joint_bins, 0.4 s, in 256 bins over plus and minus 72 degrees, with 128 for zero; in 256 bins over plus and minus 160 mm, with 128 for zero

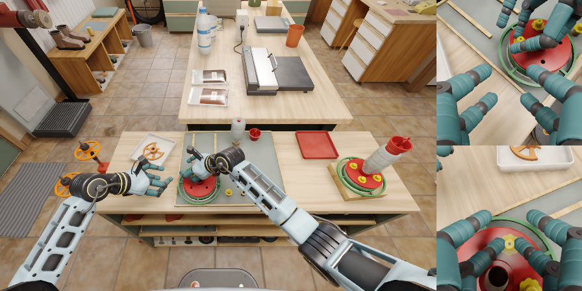R joints 21 3 -43 82 -144 56 -119, 479 107 74, 28 63 -73, 91 -40 0, 36, tips 19 -26 131, 19 26 131, -19 13 132, -19 -12 132. L joints -18 29 0 121 -126 62 -127, 423 188 112, 47 -53 -71, -74 -68 1, 36, tips 19 26 131, 19 -26 131, -19 -21 131, -19 21 131. Torso joints 793. Base. Head 0 53. Camera 125 1 685, 61 0 -80, 0 -100 0

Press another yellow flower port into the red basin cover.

128 129 128 130 127 129 129 82 128 128 128 128 128 128 128 128 128 128 128 128 127 128 128 128 128 128 128 82 128 128 128 128 128 128 128 128 128 128 128 128 128 128 128 128 128 128
